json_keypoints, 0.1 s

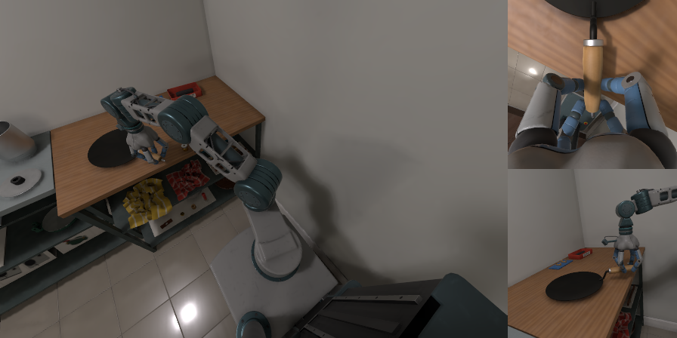R 662 208 58, 1 1 -100, -21 -98 -1, 39, tips 0 -28 157, 30 0 156, 0 30 156, -29 0 157. Base. Camera 1 123 661, 49 -32 -81, -55 -83 0
{"arm": {"points": [661.4, 206.8, 177.8, 668.8, 236.5, 58.1, 656.2, 178.8, 57.5], "thumb": [0.0, -28.4, 157.0], "index": [30.0, 0.0, 156.2], "middle": [0.0, 29.7, 156.3], "ring": [-28.8, 0.0, 156.7]}, "base": [0.0, 0.0, 0.000]}

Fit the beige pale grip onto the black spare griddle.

{"arm": {"points": [661.8, 206.1, 178.7, 668.0, 228.6, 59.0, 658.6, 185.7, 58.5], "thumb": [0.0, -16.1, 152.5], "index": [8.4, 1.0, 146.2], "middle": [3.0, 8.0, 146.5], "ring": [-10.4, 2.0, 149.2]}, "base": [-0.1, 0.0, 0.000]}
